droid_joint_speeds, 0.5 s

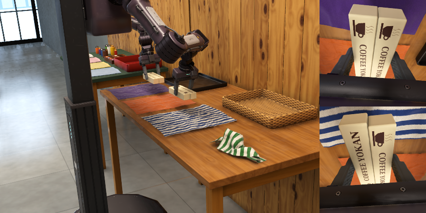R joints 18 44 -44 108 -73 -31 33, 351 -113 104, 0 34 -94, -100 0 0, 63. L joints 27 71 -58 105 -58 -6 21, 360 271 101, 0 -34 -94, 100 -1 0, 63. Torso joints 880. Base. Camera -424 -1666 588, 37 88 -30, 91 -40 -6

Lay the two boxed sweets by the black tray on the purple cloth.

[0.00, 0.00, 0.00, 0.00, 0.00, 0.00, 0.00, 0.45, 0.00, 0.00, 0.00, 0.00, 0.00, 0.00, 0.00, 0.45, 0.000, -0.022, 0.033, 0.003]
